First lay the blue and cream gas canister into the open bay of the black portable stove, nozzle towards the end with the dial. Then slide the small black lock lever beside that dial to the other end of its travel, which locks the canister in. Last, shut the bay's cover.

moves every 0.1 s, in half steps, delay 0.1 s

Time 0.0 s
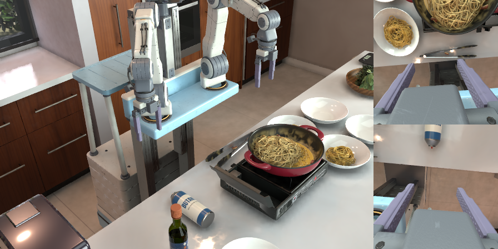C534 R458697533500600500429500430080e458612604 L569684599500600500429500430080e529613660

hold
R500496500 L500496500
R500488500e500488500 L500488500e500488500
R500474500e500474500 L500474500e500474500
R500460500e500458500 L500460500e500458500
R500446500e499450502 L500446500e500450500
R500436500e500446504 L500434500e499446502
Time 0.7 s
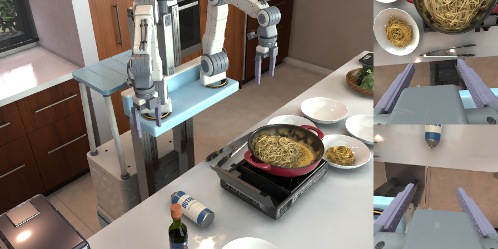C534 R458692533500600500429500430080e458607604 L569679599500600500429500430080e529608660

R500436500e501446503 L500436500e499446502
R500440500e499446502 L500440500e499446502
R500444500e500446500 L500446500e500446500
R500444500e500446500 L500446500e500446500
R500448500e500446500 L500448500e500446500
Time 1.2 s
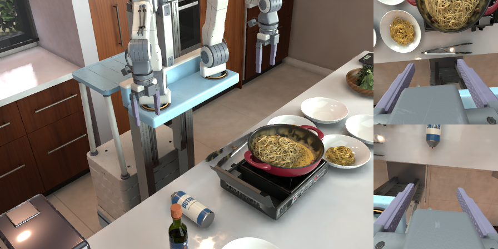C534 R458680533500600500429500430080e458598604 L569667599500600500429500430080e529599660

R500448500e500446500 L500448500e500446500
R500448500e500446500 L500446500e500446500
R499444502e500446500 L500444500e500446500
R499444502e500446500 L500444500e500446500
R500446500e500446500 L500446500e500446500
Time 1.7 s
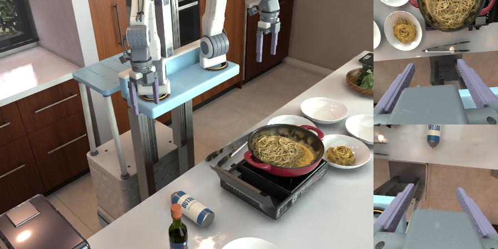C534 R458669533500600500429500430080e458587604 L569656599500600500429500430080e529588660

R500448500e500446500 L499448502e500446500
R500448500e501446498 L500448500e500446500
R500446500e500446500 L500446500e500446500
R500446500e500446500 L500448500e500446500
R500454500e501446498 L500454500e500446500
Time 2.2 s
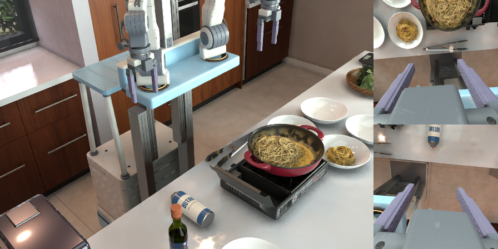C534 R458658533500600500429500430080e458576604 L569645599500600500429500430080e529577660

R500464500e500450496 L500464500e500450500
hold
hold
hold
L500498500
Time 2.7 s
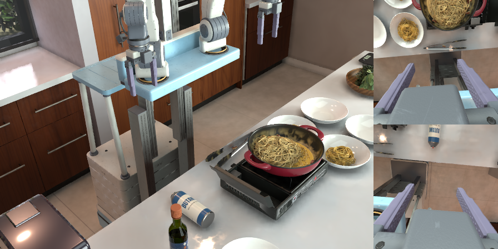C534 R458653533500600500429500430080e458567604 L569640599500600500429500430080e529568660

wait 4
R497502496
R491510491499500502500
R483522480497500505500
R474534471498498508500
R465548463497498510500
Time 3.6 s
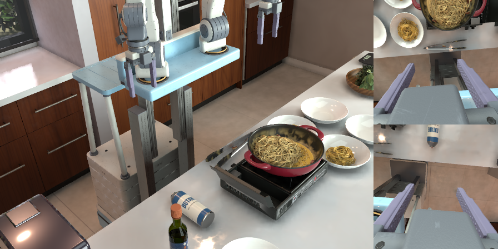C534 R457654532499600500429499430080e458568602 L569639599500600500429500430080e529568660

R456560454496496512500
R450574448496494513500
R443586445495492515500
R439598443495488515500
R436610444495486515500
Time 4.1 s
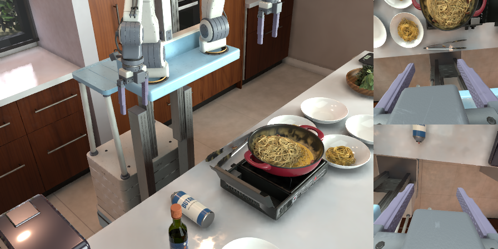C534 R448666523491600497432492427080e457569589 L569639599500600500429500430080e529568660

R437622446496482513500
R441634453495478511500
R446644460495476506500
R458652468493474501500
R474660476491472496500
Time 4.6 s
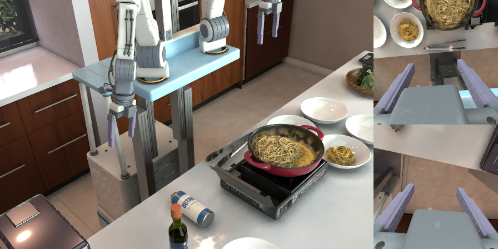C534 R435695512483598492444484419080e451578562 L569639599500600500429500430080e529568660

R496664485489472490500
R519664494485474481500
R543658499482478473500
R564644505479484465500
R581626509476492459500
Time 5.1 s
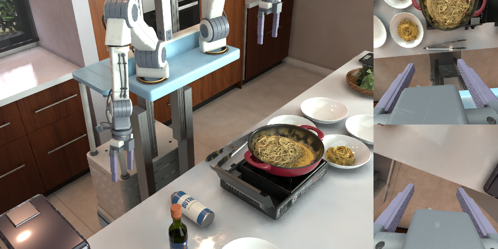C534 R435725509494598483457482412080e444593544 L569639599500600500429500430080e529568660

R592606512476498454500
R598586518475504452500
R599566520478508451500
R598550524478510451500
R592534526479514452500
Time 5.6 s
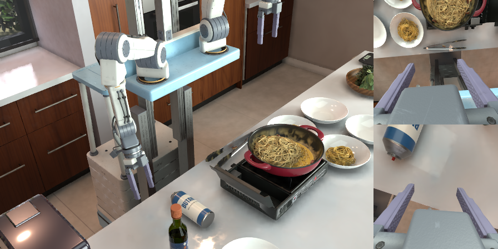C534 R453747512523592467453481414080e437616530 L569639599500600500429500430080e529568660

R585522527481516453500
R574510526485516454500
R565502526487516458500
R556494523488516461500
R546492520490516466500
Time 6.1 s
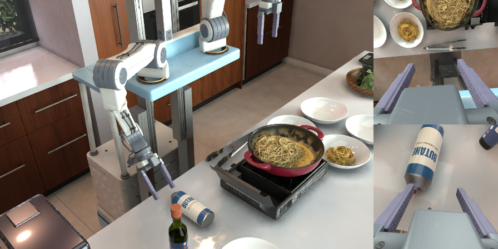C534 R470752517547575453439489422080e434635525 L569639599500600500429500430080e529568660

R536490518492514471500
R529490514494512477500
R521492512495510482500
R513494509497506487500
R506496505499504493500
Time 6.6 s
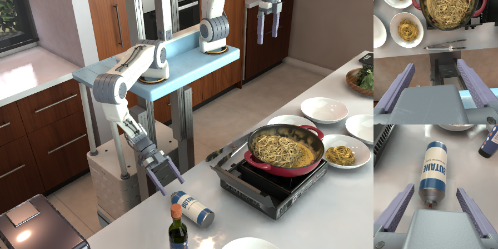C534 R478751520555562444430498429080e432646524 L569639599500600500429500430080e529568660

hold
hold
hold
R512518490
R521534479499500497500
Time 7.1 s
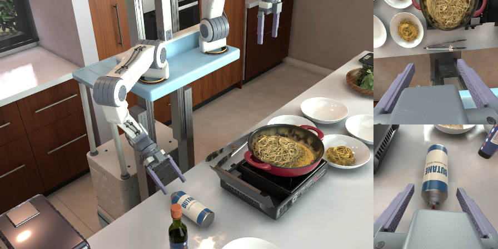C534 R479750521556560443429500430080e432647524 L569639599500600500429500430080e529568660

R529552472
R529556470
R523552476
R518544482
R510528489
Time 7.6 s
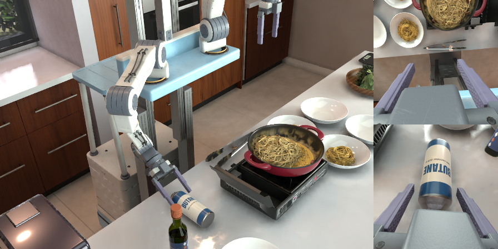C534 R484761516557559443429501430080e442657522 L569639599500600500429500430080e529568660

hold
hold
hold
R500500500500500500460
R500500500500500500460
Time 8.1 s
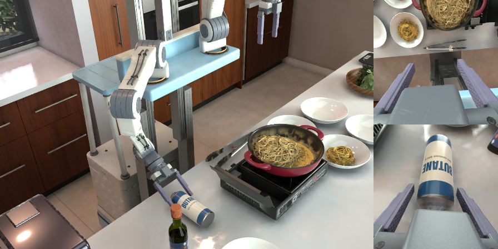C534 R485763515557559443429500430078e443658522 L569639599500600500429500430080e529568660

R500500500500500500460
R500500500500500500490
R500500500500500500490
R500500500500500500490
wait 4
R499484502
R501466503
R504444509
R510434516
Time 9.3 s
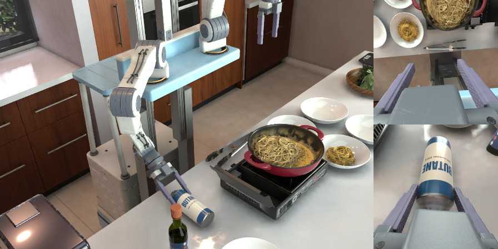C534 R485760515557560443429500430066e443656521 L569639599500600500429500430080e529568660

R513436522
R513446522
R510464516
hold
hold
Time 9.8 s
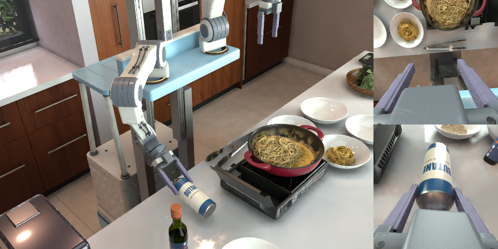C534 R487749519557559443429500430066e446647521 L569639599500600500429500430080e529568660

hold
hold
R502490505496500494500
R504480511495498487500
R508466520494498477500
R510456525493498470500
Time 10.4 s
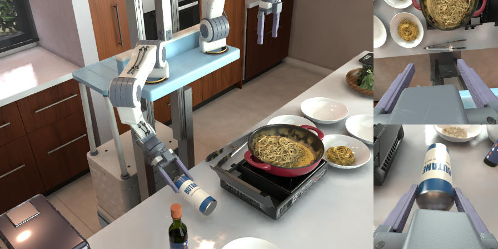C534 R487747520559556442429502430066e444647521 L569639599500600500429500430080e529568660

R513450529492498467500
R513448531493498465500
R513448531493496465500
R514448534494496463500
R516448535494496463500
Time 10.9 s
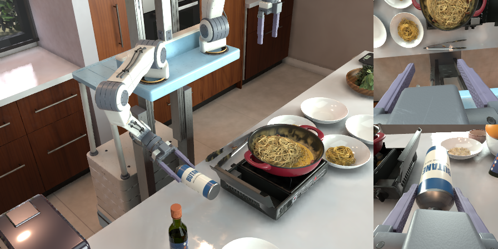C534 R490737526571539441432515428066e433652524 L569639599500600500429500430080e529568660

R517448538494496463500
R519450543495494464500
R522454549499492466500
R530460557505490467500
R537468565510486471500
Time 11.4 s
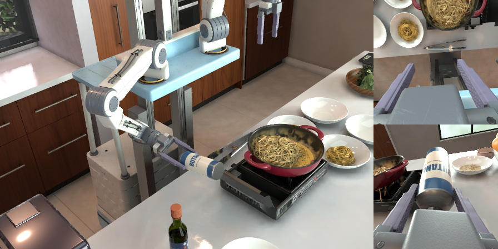C534 R494728535581518444441529425065e423658528 L569639599500600500429500430080e529568660

R545482571518486478500
R548498571524486487500
R548516562529488496500
R543528548530492506500
R538534537530496511500
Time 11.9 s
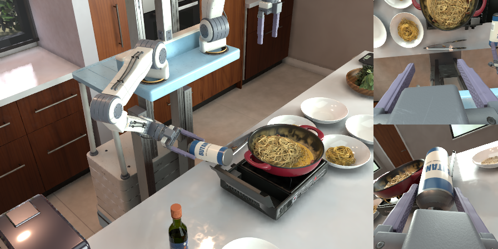C534 R503726548587517454451546426065e426665528 L569639599500600500429500430080e529568660

R534536526529500514500
R533538514525502517500
R535538506522504518500
R542534496517506520500
R548530488513506520500
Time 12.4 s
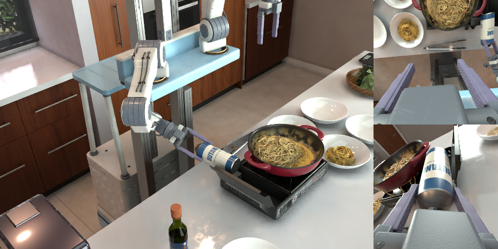C534 R510734552583536458445554437065e451666522 L569639599500600500429500430080e529568660

R561522477505502522500
R571516469496500522500
R578510460488500523500
R577506458484500523500
R571506457481500524500
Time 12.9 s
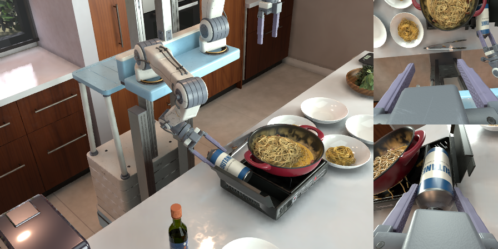C534 R523739546575550457435545438065e497654530 L569639599500600500429500430080e529568660

R564506456479498523500
R561510459477498524500
R557512457477498524500
R555514461477498524500
R552518463477498524500
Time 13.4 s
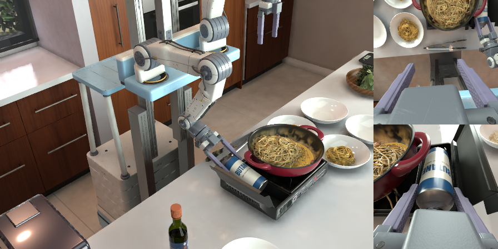C534 R536741537566556450430523433065e517641546 L569639599500600500429500430080e529568660

R545520469479498523500
R537522474481498520500
R530520479486498515500
R523516485489498513500
R513510491
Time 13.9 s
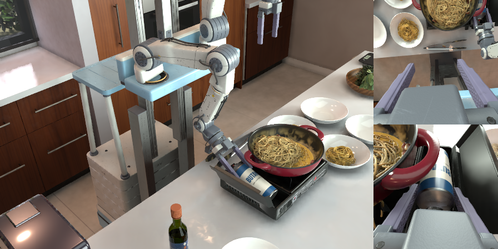C534 R545746531559558444429503430065e524638555 L569639599500600500429500430080e529568660

hold
hold
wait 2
R501500498
R504502497499500502500
R505504494
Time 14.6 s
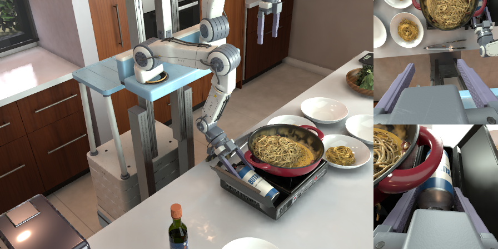C534 R546747530557559443429500430065e525638556 L569639599500600500429500430080e529568660

R507506495
R508506493
R507508495500500500500
R507508495
R505508494
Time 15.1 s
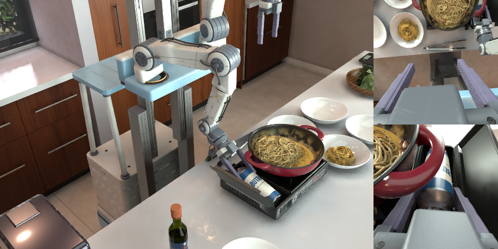C534 R547749529556560443429499429065e525639556 L569639599500600500429500430080e529568660

R505510494
R504512496
R504512496
R504512496
R504512496
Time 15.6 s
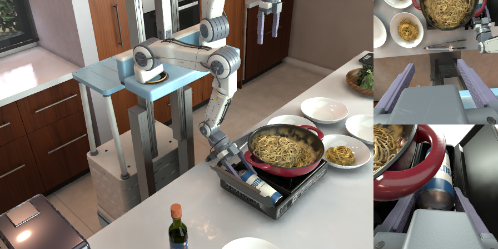C534 R548751528557559443429499429066e525641556 L569639599500600500429500430080e529568660

R502512496
R501512498
R501514498
R503512499
R503508499502500501500
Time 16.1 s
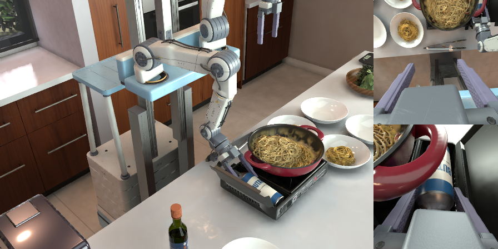C534 R549753527557559443429499429066e525643555 L569639599500600500429500430080e529568660

hold
R500500500
hold
hold
hold
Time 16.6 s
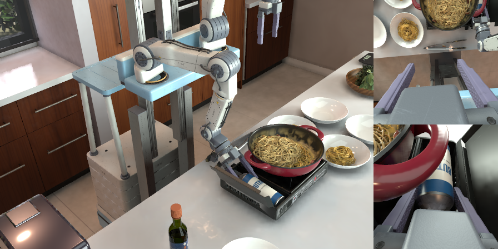C534 R549754527556560443429500429065e525644555 L569639599500600500429500430080e529568660

hold
hold
hold
hold
hold
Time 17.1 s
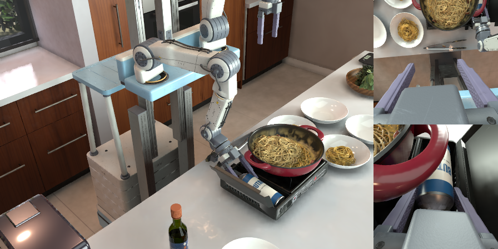C534 R549754527556560443429500429065e525644555 L569639599500600500429500430080e529568660

hold
hold
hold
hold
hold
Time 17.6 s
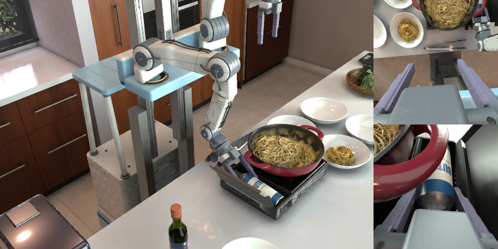C534 R549754527556560443429500429065e525644555 L569639599500600500429500430080e529568660

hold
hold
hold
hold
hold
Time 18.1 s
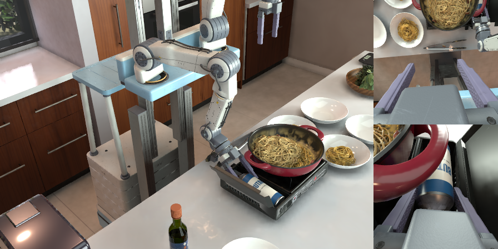C534 R549754527556560443429500429065e525644555 L569639599500600500429500430080e529568660

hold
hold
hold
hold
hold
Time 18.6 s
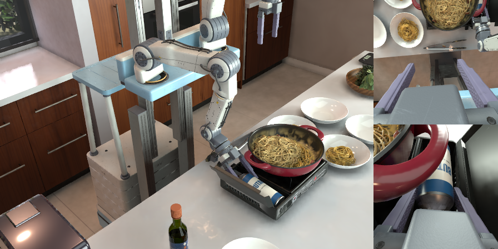C534 R549754527556560443429500429065e525644555 L569639599500600500429500430080e529568660

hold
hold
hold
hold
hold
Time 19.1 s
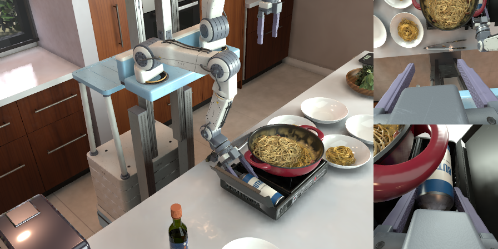C534 R549754527556560443429500429065e525644555 L569639599500600500429500430080e529568660

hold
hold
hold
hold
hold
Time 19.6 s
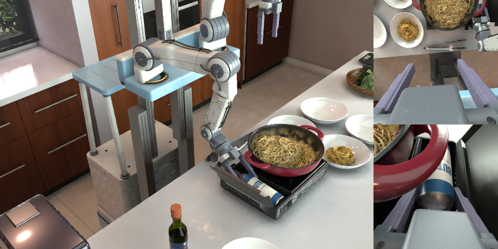C534 R549754527556560443429500429065e525644555 L569639599500600500429500430080e529568660

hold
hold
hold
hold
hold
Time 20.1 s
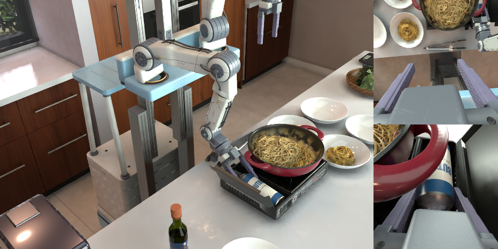C534 R549754527556560443429500429065e525644555 L569639599500600500429500430080e529568660

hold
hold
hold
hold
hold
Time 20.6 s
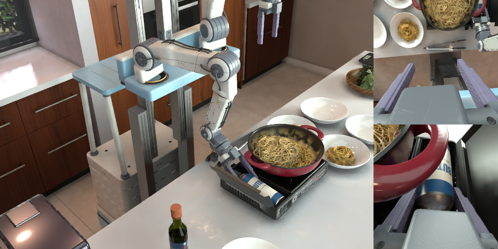C534 R549754527556560443429500429065e525644555 L569639599500600500429500430080e529568660

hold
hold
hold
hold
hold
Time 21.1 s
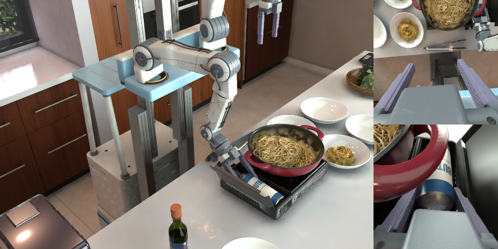C534 R549754527556560443429500429065e525644555 L569639599500600500429500430080e529568660

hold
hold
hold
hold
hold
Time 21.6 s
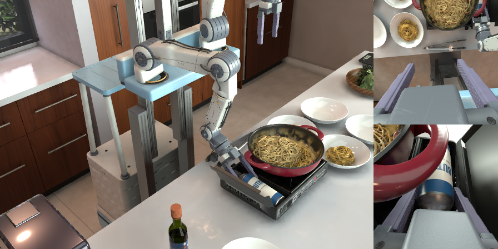C534 R549754527556560443429500429065e525644555 L569639599500600500429500430080e529568660

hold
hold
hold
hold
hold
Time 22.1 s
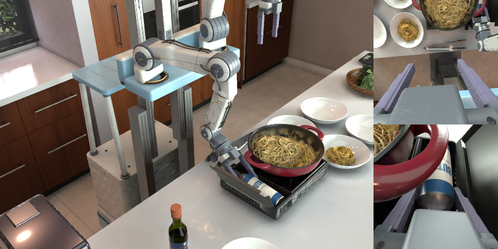C534 R549754527556560443429500429065e525644555 L569639599500600500429500430080e529568660

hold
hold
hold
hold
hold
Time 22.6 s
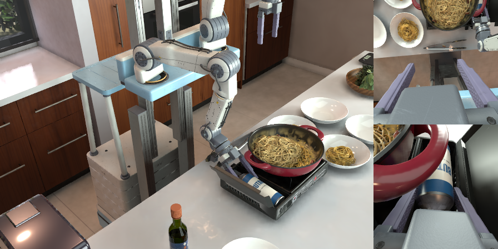C534 R549754527556560443429500429065e525644555 L569639599500600500429500430080e529568660

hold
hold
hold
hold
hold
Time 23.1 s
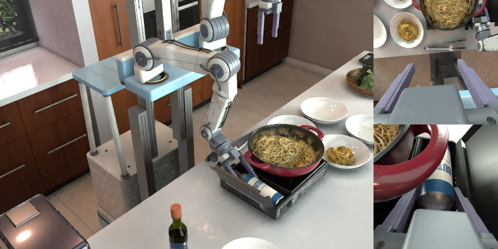C534 R549754527556560443429500429065e525644555 L569639599500600500429500430080e529568660

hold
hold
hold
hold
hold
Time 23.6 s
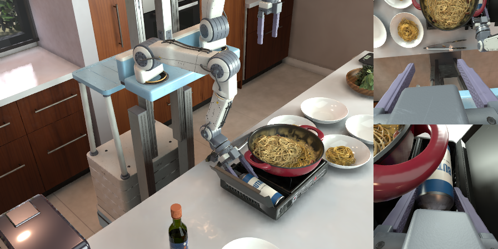C534 R549754527556560443429500429065e525644555 L569639599500600500429500430080e529568660

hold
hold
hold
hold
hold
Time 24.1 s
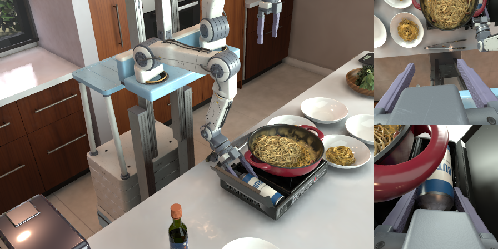C534 R549754527556560443429500429065e525644555 L569639599500600500429500430080e529568660

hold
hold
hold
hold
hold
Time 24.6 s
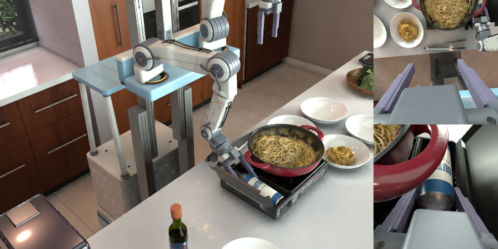C534 R549754527556560443429500429065e525644555 L569639599500600500429500430080e529568660

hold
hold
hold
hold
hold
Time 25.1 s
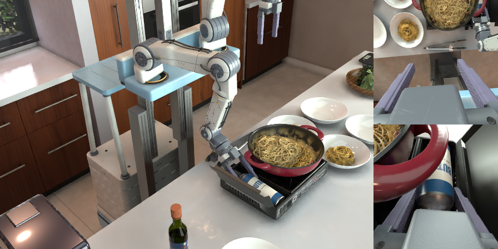C534 R549754527556560443429500429065e525644555 L569639599500600500429500430080e529568660

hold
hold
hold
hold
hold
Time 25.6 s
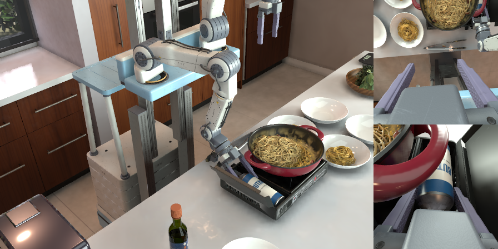C534 R549754527556560443429500429065e525644555 L569639599500600500429500430080e529568660

R500498500500500500510
R500498500500500500503
hold
hold
hold
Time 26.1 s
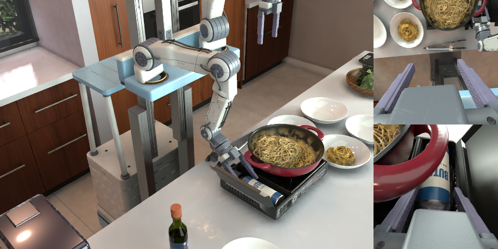C534 R549754527556560443429500429067e525644555 L569639599500600500429500430080e529568660

hold
hold
hold
R500498500500500500495
hold
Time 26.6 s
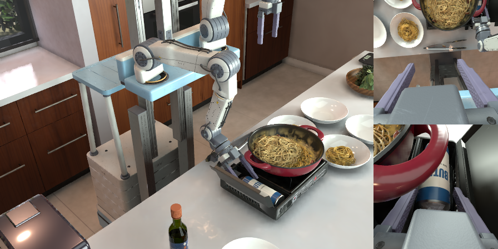C534 R549754527556560443429500429067e525644555 L569639599500600500429500430080e529568660

hold
hold
hold
R499498502
R500494500
